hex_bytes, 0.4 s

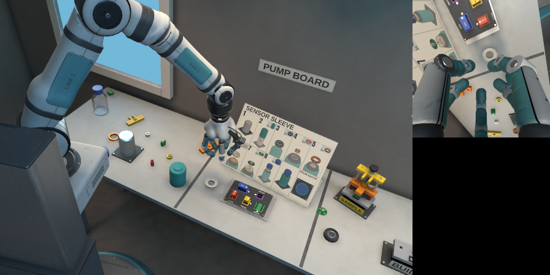R 101 808 839, 11 99 3, -96 10 27, 42, tips 0 -29 147, 28 -9 147, 17 23 147, -17 23 147, -28 -9 147. Base. Camera 1754, 4 67 74, 100 -6 0

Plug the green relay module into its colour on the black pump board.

5A0C3575284E74F65CBD0800800800800800800800800800800800800800800800800800800
